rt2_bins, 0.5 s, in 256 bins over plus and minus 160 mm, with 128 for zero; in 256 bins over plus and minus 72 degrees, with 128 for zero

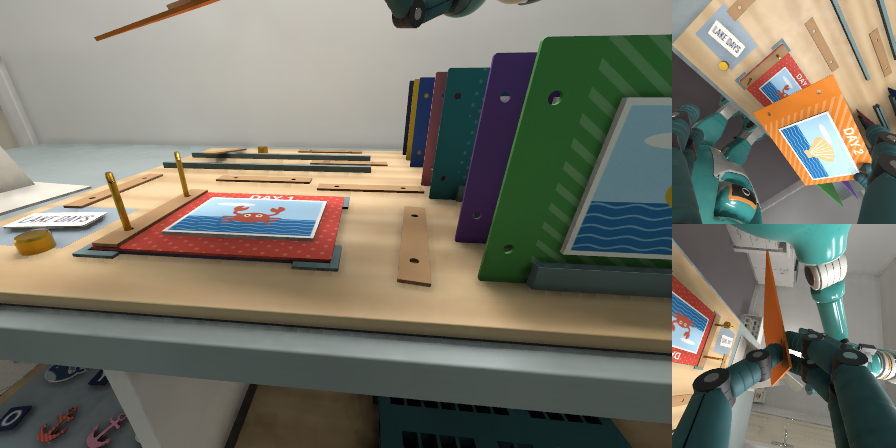R 441 53 993, -74 66 -15, -20 -1 98, 0, tips 0 -8 144, 12 5 146, -12 5 146. L 381 214 1024, 7 -15 -99, 83 -54 14, 126, tips 0 83 141, 12 -81 143, -12 -81 143. Base. Head 13 25. Camera 180 21 896, 88 21 -42, 23 -97 0

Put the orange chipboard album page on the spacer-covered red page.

0 126 153 119 126 146 127 255 128 122 132 128 132 130 128 134 131 127 122 124 121 128 164 0 128 128 128 128 128 128 128 128 128 128 128 128 128 128
